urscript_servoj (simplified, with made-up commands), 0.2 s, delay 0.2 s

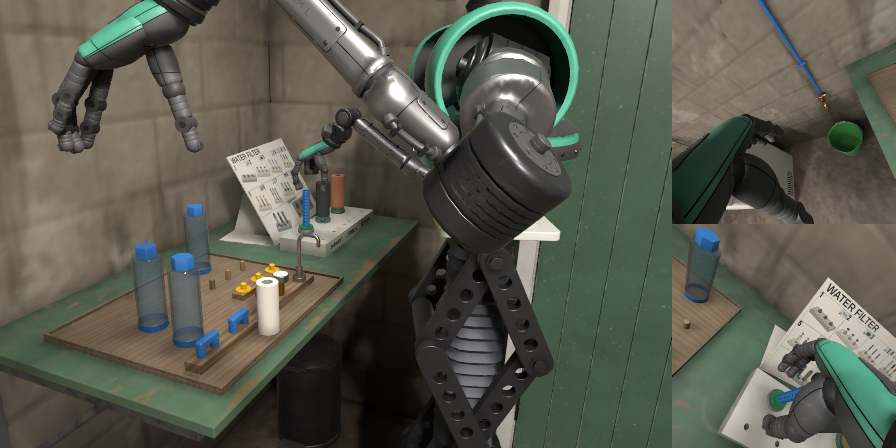R joints -10 17 38 123 26 -86 -4, 351 -468 204, 0 0 -100, 95 -32 0, 57, tips 15 11 124, 24 83 126, 6 83 126, -10 40 66, -22 40 59. L joints 21 70 16 112 72 -96 15, 418 426 462, 0 0 -100, -100 0 0, 96, tips 15 12 123, 21 -106 124, 4 -106 125, -13 -107 122, -28 -104 102. Torso joints 433. Base. Camera 173 944 542, 7 -95 -30, -100 -8 1
right: servoj([-0.1747, 0.2885, 0.6596, 2.1464, 0.4555, -1.4948, -0.0757])
right: rq_move(103)
right: set_thumb([0.015, 0.011, 0.124])
right: set_index([0.024, 0.083, 0.126])
right: set_middle([0.006, 0.083, 0.126])
right: set_ring([-0.010, 0.040, 0.066])
right: set_little([-0.022, 0.040, 0.059])
left: servoj([0.3707, 1.2194, 0.2779, 1.9469, 1.2491, -1.6777, 0.2610])
left: rq_move(0)
left: set_thumb([0.015, 0.012, 0.123])
left: set_index([0.021, -0.106, 0.124])
left: set_middle([0.004, -0.106, 0.125])
left: set_ring([-0.013, -0.107, 0.122])
left: set_little([-0.028, -0.104, 0.102])
set_torso([0.433])
set_base([0.000, 0.000, 0.0000])

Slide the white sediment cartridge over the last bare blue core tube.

right: servoj([-0.2371, 0.2178, 0.4575, 2.3017, 0.4068, -1.5013, -0.0636])
right: rq_move(101)
right: set_middle([0.006, 0.084, 0.126])
right: set_little([-0.021, 0.039, 0.060])
left: servoj([0.3713, 1.2193, 0.2770, 1.9464, 1.2493, -1.6771, 0.2611])
set_base([0.000, 0.000, -0.0002])
